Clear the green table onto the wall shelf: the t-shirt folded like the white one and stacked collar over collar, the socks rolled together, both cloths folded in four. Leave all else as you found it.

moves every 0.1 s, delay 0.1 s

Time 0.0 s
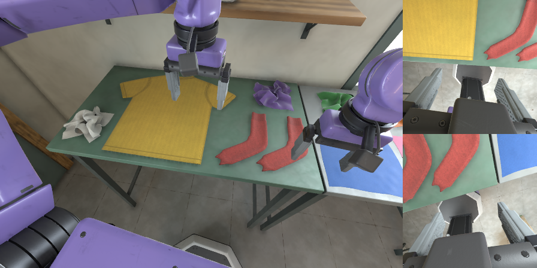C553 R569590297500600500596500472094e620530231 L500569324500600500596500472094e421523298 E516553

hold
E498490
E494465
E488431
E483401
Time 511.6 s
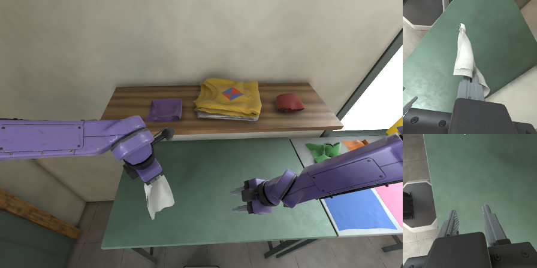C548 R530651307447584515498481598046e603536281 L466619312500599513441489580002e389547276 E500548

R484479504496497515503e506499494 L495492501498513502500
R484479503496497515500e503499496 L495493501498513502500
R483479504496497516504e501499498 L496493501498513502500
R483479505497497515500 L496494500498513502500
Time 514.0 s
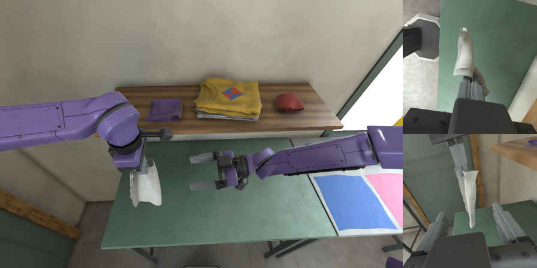C549 R493618315402518496496500600078e605553290 L461611312500600505496495600002e387545271 E500548

hold
hold
L500500500
hold
R498500499
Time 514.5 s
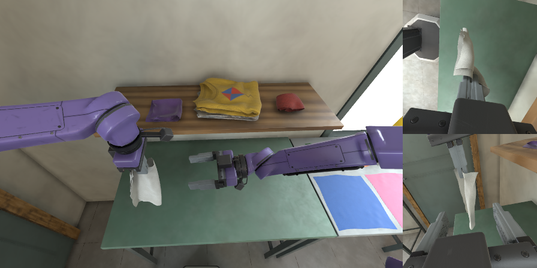C548 R493617315402517497497501600078e605554290 L461611313500600506497494600002e387545271 E500548

R493501499500500501500
R487501499500500503500e497513507
R481502499500500504500e495519510
R476502499500500505500e493523512
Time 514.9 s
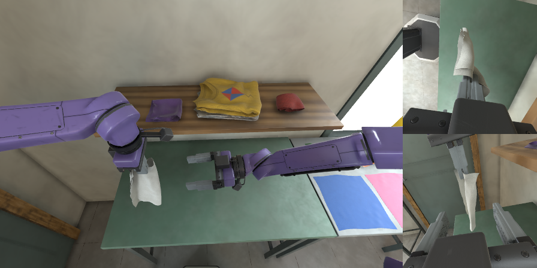C548 R490618315401515497497501600078e604557291 L461611313500600506497494600002e387545271 E500548

R474502499500500506500e488522514
R472502498500500506500e487522514
R472501498500500506500
R471501498500500506500
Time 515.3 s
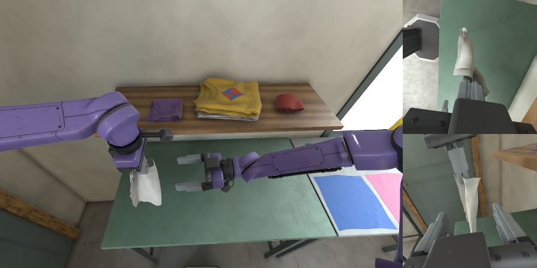C549 R483619314401510496496500600078e602562295 L461611313500600506497494600002e387545271 E500548

R472500498
R472500498
R472500498
R472500498500501501500
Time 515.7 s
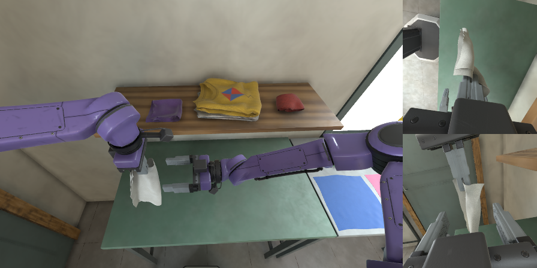C549 R473619314400505496496500600078e595568299 L461612313500600506497494600002e387545271 E500548

R471499498
R471500499e483516508
R472500499500500501500e480515508
R473500498
